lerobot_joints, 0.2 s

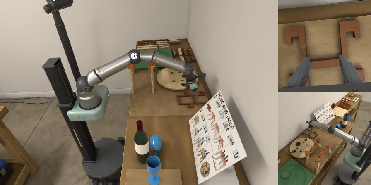R joints -21 65 -37 54 40 51 168, 806 70 71, 34 0 -94, 0 -100 0, 52. Torso joints 540. Base. Camera 501 -976 929, -8 78 -62, 100 4 -8
{"j1.pos": -21.3, "j2.pos": 65.2, "j3.pos": -37.3, "j4.pos": 53.7, "j5.pos": 40.0, "j6.pos": 51.0, "j7.pos": 167.8, "grip.pos": 48, "t1.pos": 540.1, "forward.pos": 0.0, "left.pos": 0.0, "turn_left.pos": 0.0}

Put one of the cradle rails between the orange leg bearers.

{"j1.pos": -21.4, "j2.pos": 65.1, "j3.pos": -37.3, "j4.pos": 54.0, "j5.pos": 40.0, "j6.pos": 50.7, "j7.pos": 167.4, "grip.pos": 48, "t1.pos": 540.1, "forward.pos": 0.0, "left.pos": 0.1, "turn_left.pos": 0.0}
